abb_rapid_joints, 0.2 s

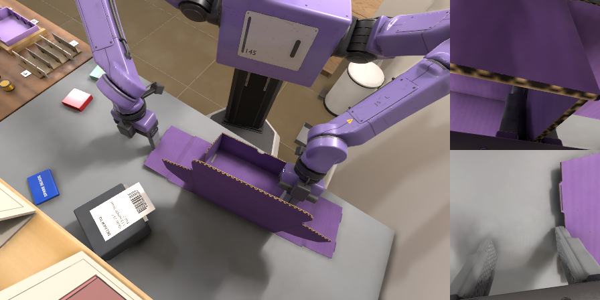R joints 151 46 19 115 -39 -71 65, 456 -289 17, 0 2 -100, 19 98 2, 69. L joints 141 22 31 113 -76 -36 79, 552 124 24, 49 -11 -87, 18 98 -3, 6. Torso joints 590. Base. Camera 748 -54 618, -47 -1 -88, -23 97 12
T_ROB_R: MoveAbsJ [150.6,45.9,19.4,114.5,-38.7,-70.6,65.2], vmax, fine, tool0;
T_ROB_R: g_MoveTo 68.9;
T_ROB_L: MoveAbsJ [141.0,22.1,31.4,113.5,-76.3,-35.7,78.5], vmax, fine, tool0;
T_ROB_L: g_MoveTo 6.5;
Set_torso [590.4];
Set_base [0.0,0.0,0.0];

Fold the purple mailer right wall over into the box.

T_ROB_R: MoveAbsJ [153.7,54.6,19.9,114.6,-34.9,-70.0,59.5], vmax, fine, tool0;
T_ROB_R: g_MoveTo 69.7;
T_ROB_L: MoveAbsJ [141.0,20.8,31.4,113.4,-76.6,-36.0,79.4], vmax, fine, tool0;
T_ROB_L: g_MoveTo 0.3;
